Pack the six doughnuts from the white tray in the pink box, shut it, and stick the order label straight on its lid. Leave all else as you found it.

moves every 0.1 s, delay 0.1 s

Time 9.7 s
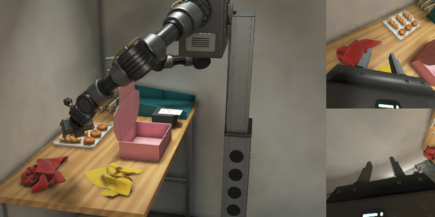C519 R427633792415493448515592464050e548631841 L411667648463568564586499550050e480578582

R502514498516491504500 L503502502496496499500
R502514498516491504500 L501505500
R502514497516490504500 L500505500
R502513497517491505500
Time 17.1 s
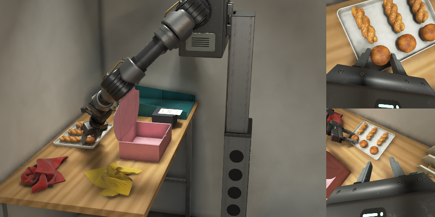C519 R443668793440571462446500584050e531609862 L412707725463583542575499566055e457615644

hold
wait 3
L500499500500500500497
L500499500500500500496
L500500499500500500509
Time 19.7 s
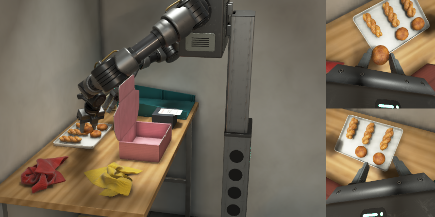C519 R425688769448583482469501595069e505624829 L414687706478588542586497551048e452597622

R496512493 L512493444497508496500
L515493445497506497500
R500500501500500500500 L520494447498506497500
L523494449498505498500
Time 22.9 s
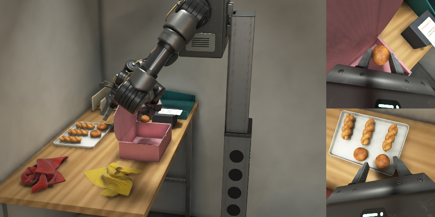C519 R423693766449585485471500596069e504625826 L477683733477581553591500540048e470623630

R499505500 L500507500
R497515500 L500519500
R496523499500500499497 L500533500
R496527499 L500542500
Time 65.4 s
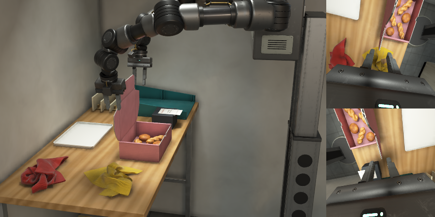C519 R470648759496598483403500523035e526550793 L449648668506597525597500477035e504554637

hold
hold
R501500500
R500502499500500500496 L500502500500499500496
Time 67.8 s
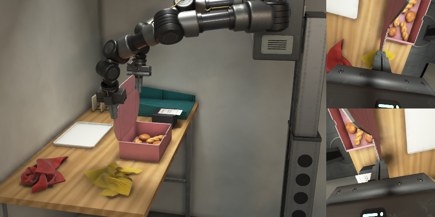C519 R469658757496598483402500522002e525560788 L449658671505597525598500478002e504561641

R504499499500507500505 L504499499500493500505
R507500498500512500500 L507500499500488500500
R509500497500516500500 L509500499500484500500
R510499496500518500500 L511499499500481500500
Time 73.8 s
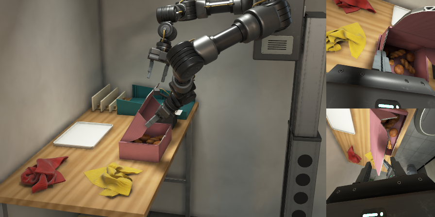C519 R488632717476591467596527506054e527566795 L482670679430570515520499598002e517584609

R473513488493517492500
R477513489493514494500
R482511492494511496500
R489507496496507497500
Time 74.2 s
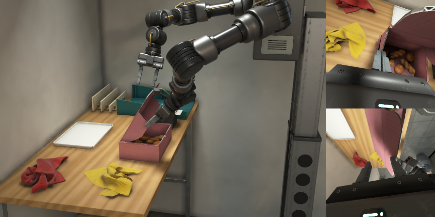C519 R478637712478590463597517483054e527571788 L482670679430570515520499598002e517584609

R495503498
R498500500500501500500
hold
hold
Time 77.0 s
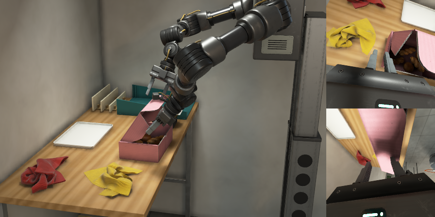C519 R489650708459585466591536479054e531584792 L481671662436576511518501598027e525580594

R516522497501500504500 L467494487498499488500e486479510
R515522497501500504500 L466494516499500487511e474485533
R513523498501500504500 L470497539500501488500
R511523499501500504500 L475501548500501489510
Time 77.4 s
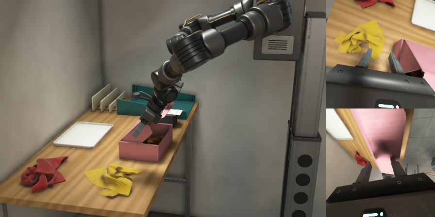C519 R496658706454583467589541480054e534591792 L468669659449586509517499599052e517574603

R511525499501500504500 L478506550500501490500
R510524498501500504500e507514499 L479510549501502491500
R508521499 L479515548501503491500
R504515500501500502500 L479518547501503492500
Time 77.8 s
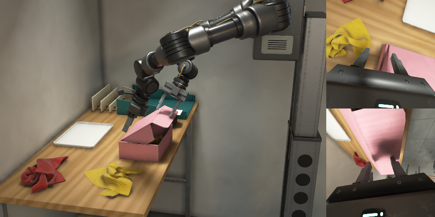C519 R500667705450580468586546480054e537597791 L459672679462592511519496598062e509577627

R501509500 L481521547501502494500
R500503501 L485522548502502496503
L491523548502503497500
L494522546501503498500
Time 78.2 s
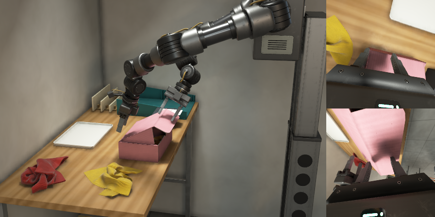C519 R501670705449580468586547480054e538599791 L452681699471595514522492597062e509584653

L498519539501502500500
L500514530
L499507515500501501500
hold
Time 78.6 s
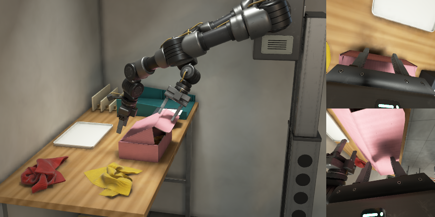C519 R501670705449580468586547480054e538599791 L452688714473595517525490596065e515590672

L498500499500500500500
R499501499500500500500
hold
L500500500
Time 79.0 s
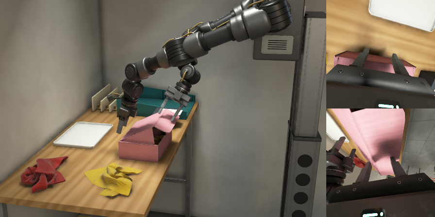C519 R501670705449580469586547480054e538599791 L452688714473595517525490596065e515590673

L500502500
L501507500
L503512500500501500500
R499500500500501500500 L505515501
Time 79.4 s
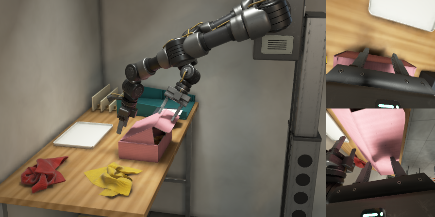C519 R501670705449580469586547480054e538599791 L452690714473595516525490596065e517592675

L506514500500501500500
R499501499500501501500 L507510499500501500500
R498502499500501501500 L506505498
R497505500500501501500
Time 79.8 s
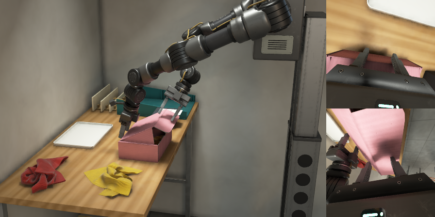C519 R501670705449580469586547479054e538599791 L455694714473595517527490596065e518595674

R494508501500501502500
R490511503501500503500
R487512504
R483511505500500499500
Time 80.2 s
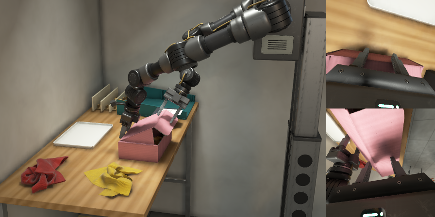C519 R499673705447579469585549479055e538600790 L455694714473595517527490596065e518595673

R482509505499500497500
R484506505499501497500
R489503504499501497500
R493501503
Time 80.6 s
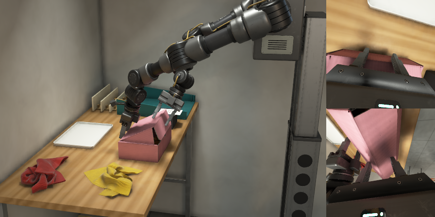C519 R493677707450581469587545478055e538600790 L454694714473595517526490596065e517595673

hold
R498501502501500501500
hold
hold
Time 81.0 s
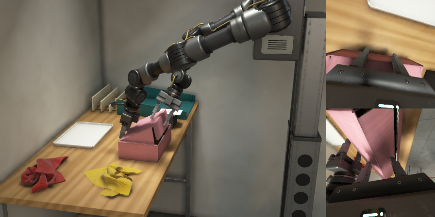C519 R493677707451581468587543478054e538600790 L454694714473595517526490596065e518595673

R498504501501500502500
R498508501501499504500
R499512500502499506500e502504497
R501512500502500506505e502504496
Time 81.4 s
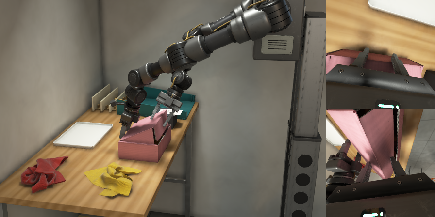C519 R492679707449580468586546479054e539601790 L454694714473595517526490596065e517595673

R502508500500500499500
R504504499498500489518
R506502499496500484500
R510503497496500485510
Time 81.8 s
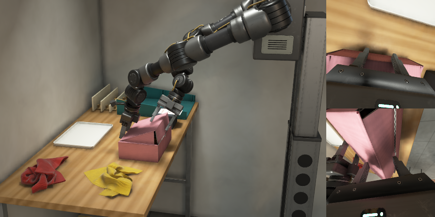C519 R494681707454583468589541478075e539601789 L455694714473595517526490596065e518595673

R511507498498500489500
R511512497499500494500
R509517498
R507518498
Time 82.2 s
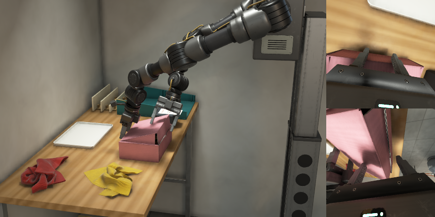C519 R497685706465587465593528477085e540603788 L455695714473595517527490596065e518595673

R504517499
R503516500
R502514500
R501511500
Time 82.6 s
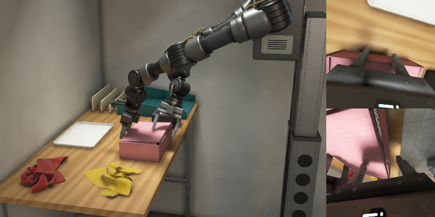C519 R498691706465587465593528477085e542606786 L455694714473595517527490596065e518595673

hold
R501503500
hold
L500500500
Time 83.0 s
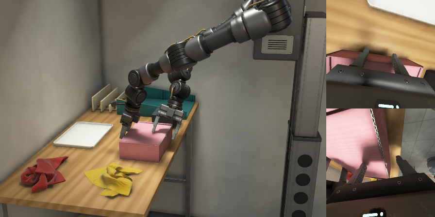C519 R498693706464587465593529477085e542607786 L455694714473595517527490596065e518595673

hold
hold
R502496499 L499491500
R503489500 L498481500500500500496
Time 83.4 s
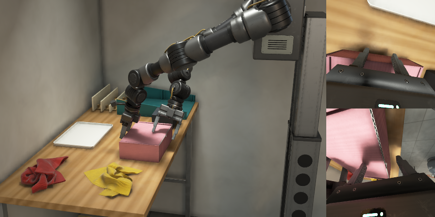C519 R499692706465587465593529477084e542607786 L455693714473595517527491596065e517594672

R506483506497497501500e497491520 L497470495500502502500
R511482516495494504493 L499466489500504504489
R516483532493493505500 L501470479501508507500
R519486543493493506480 L504478473502511509493
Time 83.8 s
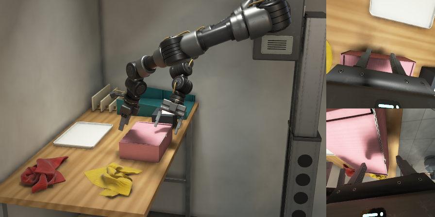C519 R503685712464583458593531481080e543604799 L454681709469593519532492594054e509585655

R520490551494494508500 L506485469502512511500
R521493551495495510484e532496562 L506486469502512511493e499486444
R521495551496497514500e538499558 L507487468502512511500
R520497549498498517487e544505551 L506486470502511510496
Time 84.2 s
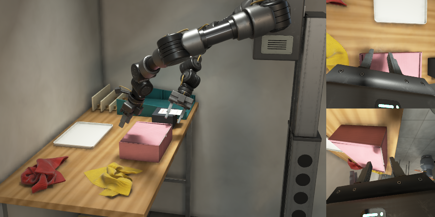C519 R511682732456574450589543485050e555603824 L456675697458587527549496587040e509579631

R519500546500500519500e548511541 L506490474501509509500
R517501541501501520488 L504492482501507507500
R515503539502502520500 L502496491
R514505537503503520500 L500499497500502501500
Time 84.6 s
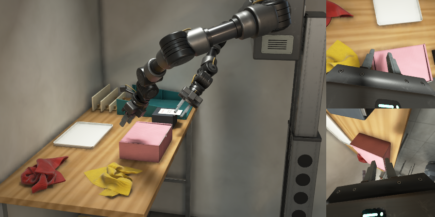C519 R518682749438561451575565485026e574607838 L458672689453582533557500582036e511577619

R512506535504504520500 L500500500
R512507534505505519500
R511507532505506519500
R510507531506506519500e527520494
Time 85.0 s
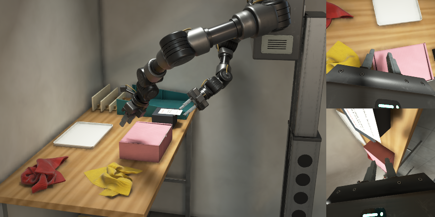C519 R523685763421545459554583486026e589615840 L458672689453582533558500581036e511577619

R510508530507507518500e524521490
R509508530507508517500e523522486
R509509530508509517500e523523483
R509508528508508516500e523522481
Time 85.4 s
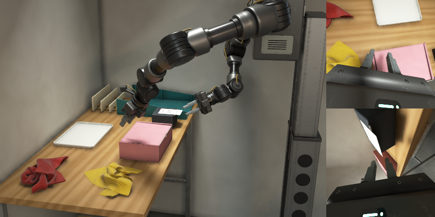C519 R527688776408528471531595491026e598623835 L458672689453582533558500581036e511577619

R509506522506507513500e523519482 L500500500
R507504516504505510500e521515486
R504503509e513509491
R501502504501501502500e505504496
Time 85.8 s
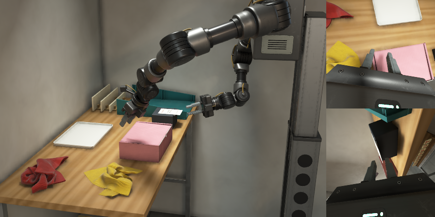C519 R530690783404516479517598496026e606629830 L458672689453582533558500581036e511577619

R499500501
hold
hold
hold
R495501499
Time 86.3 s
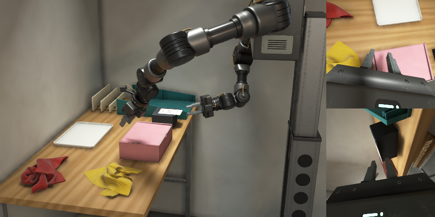C519 R529690783403515479517599496026e606629830 L458672689453582533558500581036e511577619

R489502499500501500497
R483503498
R482503497
R483502496
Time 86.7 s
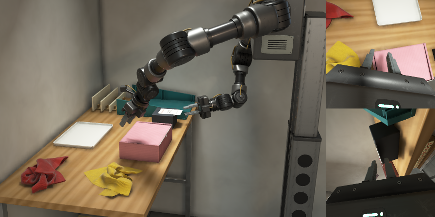C519 R524691782403515480516599496023e603630828 L458672689453582533558500581036e511577619

R486501497
R489500498
R492500498
hold
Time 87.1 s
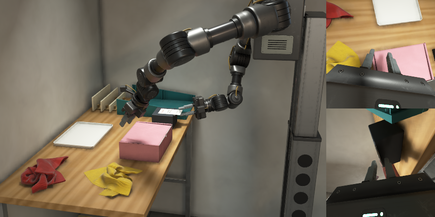C519 R519691781403515480516599496023e601630826 L458672689453582533558500581036e511577619

hold
R500500500
R500500500500500500493
hold
hold
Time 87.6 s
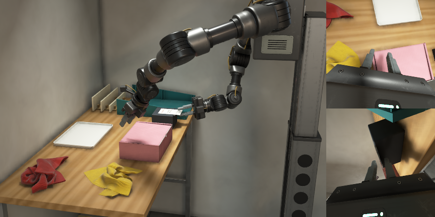C519 R518691781403515480517599496016e600631826 L458672689453582533558500581036e511577619

R500500500500500500494
hold
R501500500500500500497
hold
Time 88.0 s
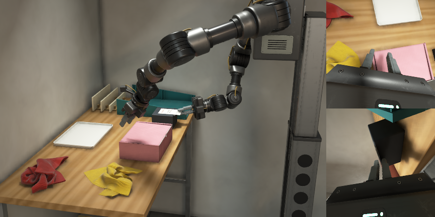C519 R518691781403515480516599496003e600631826 L458672689453582533558500581036e511577619

R501500500500500499497
hold
R501504500
R501501500
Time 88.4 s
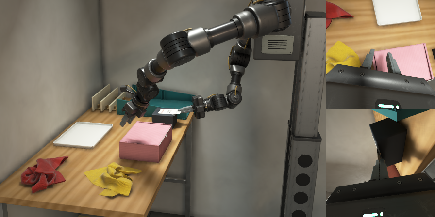C519 R518690781403515480516599496000e600630826 L458672689453582533558500581036e511577619

R502496500
R504489499
R505482499
R504474499
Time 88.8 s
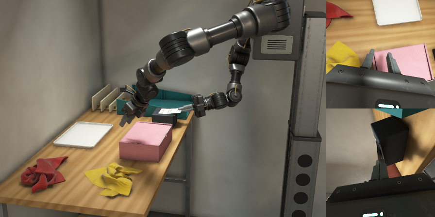C519 R519687781403516480517598496000e601628830 L458672689453582533558500581036e511577619

R501468498e495485519
R495470487e490490510
R487479470e486501493
R481488455e483512476
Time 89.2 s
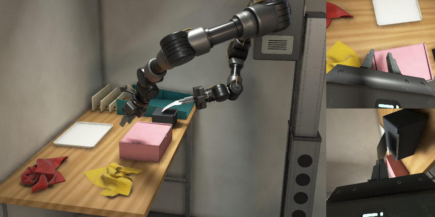C519 R518675776403516480518598496000e597625833 L458671689453582533558501581036e511577619

R479495448500500501500e480518466
R479498446e480519461
R478500445e481518457
R478500446e481516456
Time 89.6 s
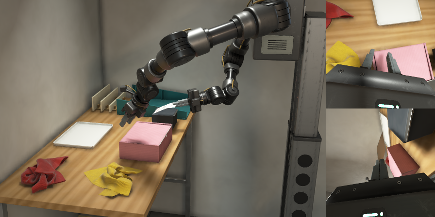C519 R509674754403515480517599496000e589632818 L458672689453582533558500581036e511577619

R479500447e482514454
R479499446e483511453
R479499446e484508451
R478499445e484506448
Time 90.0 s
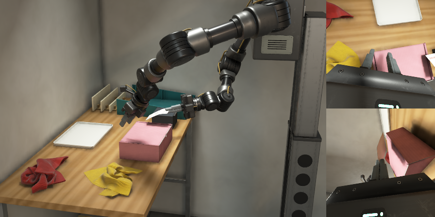C519 R500674732403515480516599496000e582637798 L458672689453582533558500581036e511577619

R478499447e486504447
R479500449e488501447
R482502453e490499449
R486505464
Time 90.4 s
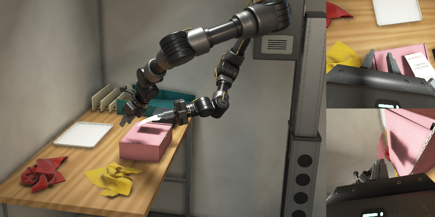C519 R491674711403515480516599496000e577637777 L458672689453582533558500581036e511577619

R492509481
R497510495500501499500
hold
hold
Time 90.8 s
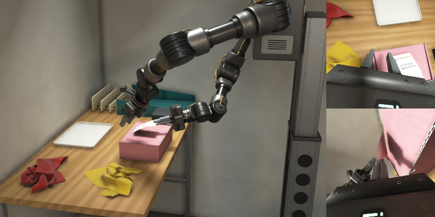C519 R489677706403516481517598496000e577637769 L458672689453582533558500581036e511577619

hold
hold
R500503499 L504505509
R501507499500499500500 L510510519
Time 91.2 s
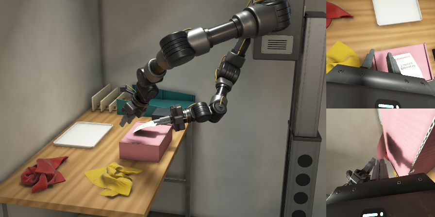C519 R489678706403516481517598496000e577637769 L458672689453582533558500581036e511577620

R502512500 L515515530
R503513501 L517517536
R503513500 L518519538
R503512499 L518519536
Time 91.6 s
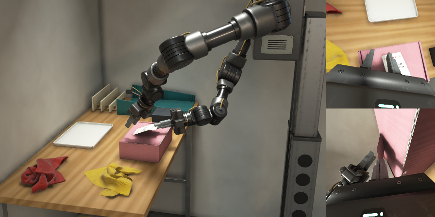C519 R490683706403516480517598496000e579638766 L465679703453582533558500581036e511584630

R502510499 L514520528501500500500
R502507499e499499493 L510520519
R501504500 L505517508
L502512503
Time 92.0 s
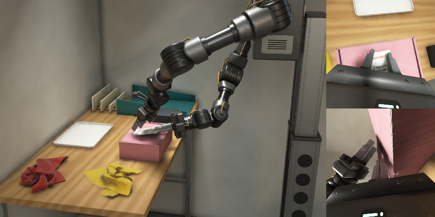C519 R490686706403516480517598496000e580638763 L469687712454582533558500581036e512591638

L500509500
R500500500 L500506500
hold
hold
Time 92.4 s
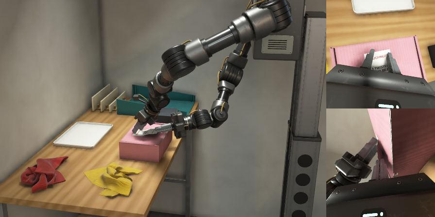C519 R490686706403516480517598496000e580637762 L469689712453582534558500581036e513592639

R500500500500500501512
hold
hold
R500500500
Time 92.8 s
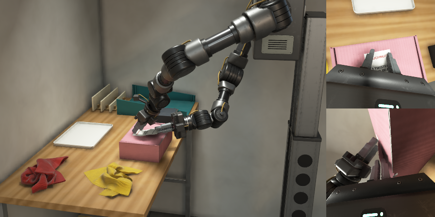C519 R490686706403515480516599496012e580637762 L469689712453582534558500581036e513592639

R501500500
R509500502
R519500504
R528500506
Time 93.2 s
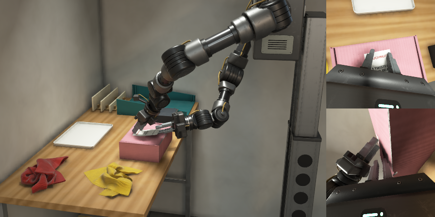C519 R494686706403515480516599496012e581639765 L469689712453582534558500581035e513592639

R532499507
R534499508
R532502507500499499500
R523514505498496496500
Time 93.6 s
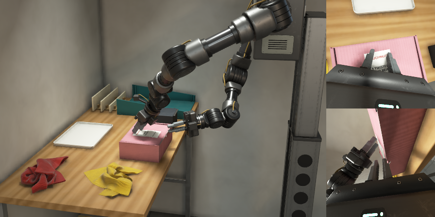C519 R507685709403516480517598496012e588642772 L469689712453582534558500581036e513592639

R512527503496493492500e501501516
R500531503496494493500
R492527503498496495500 L500504499
R490516502 L505503498
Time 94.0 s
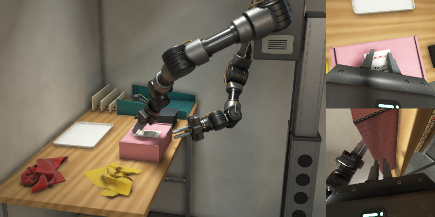C519 R509696710407523472526596493012e588642775 L469689712453582533558500581036e513592639

R490506502 L511502497
R494501502 L518502495
R498500501 L522502494
L524502493
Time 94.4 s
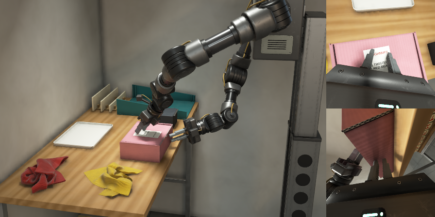C519 R507698711407524471527596493012e587642775 L475689710453581534558500581036e513593635

L525502493e501500491
L524502494
L523502494
L523502494
